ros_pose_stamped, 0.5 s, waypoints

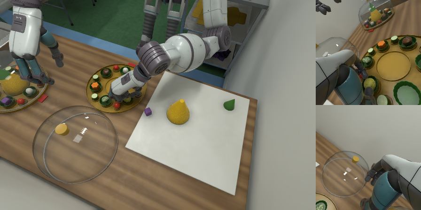R 840 -54 237, 0 0 -100, 100 9 0, 48, tips 21 24 153, 34 92 155, 9 92 154. L 741 120 27, -1 0 -100, -62 78 0, 15, tips 25 -33 134, 26 -81 136, 9 -56 78. Base. Camera 1049 360 624, -47 -15 -87, -35 94 3
right_pose: {position: {x: 0.8396, y: -0.0541, z: 0.2367}, orientation: {x: 0.675, y: 0.738, z: 0.001, w: 0.001}}
right_gripper: {position: 0.0480}
right_thumb: {thumb_x: 0.0214, thumb_y: 0.0239, thumb_z: 0.1532}
right_index: {index_x: 0.0337, index_y: 0.0925, index_z: 0.1546}
right_middle: {middle_x: 0.0087, middle_y: 0.0923, middle_z: 0.1545}
left_pose: {position: {x: 0.7412, y: 0.1201, z: 0.0271}, orientation: {x: 0.329, y: -0.944, z: 0.000, w: 0.003}}
left_gripper: {position: 0.0155}
left_thumb: {thumb_x: 0.0250, thumb_y: -0.0328, thumb_z: 0.1339}
left_index: {index_x: 0.0259, index_y: -0.0814, index_z: 0.1356}
left_middle: {middle_x: 0.0086, middle_y: -0.0561, middle_z: 0.0784}
base: {forward: 0.0000, left: 0.0000, turn_left: 0.000}

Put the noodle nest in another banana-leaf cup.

right_pose: {position: {x: 0.8394, y: -0.0543, z: 0.2368}, orientation: {x: 0.675, y: 0.738, z: 0.001, w: 0.001}}
right_gripper: {position: 0.0482}
right_thumb: {thumb_x: 0.0215, thumb_y: 0.0235, thumb_z: 0.1533}
right_index: {index_x: 0.0337, index_y: 0.0920, index_z: 0.1539}
right_middle: {middle_x: 0.0087, middle_y: 0.0922, middle_z: 0.1545}
left_pose: {position: {x: 0.7411, y: 0.1199, z: 0.0234}, orientation: {x: 0.329, y: -0.944, z: 0.000, w: 0.003}}
left_gripper: {position: 0.0215}
left_thumb: {thumb_x: 0.0249, thumb_y: -0.0283, thumb_z: 0.1336}
left_index: {index_x: 0.0255, index_y: -0.0848, index_z: 0.1349}
left_middle: {middle_x: 0.0087, middle_y: -0.0561, middle_z: 0.0783}
base: {forward: 0.0000, left: 0.0001, turn_left: 0.000}
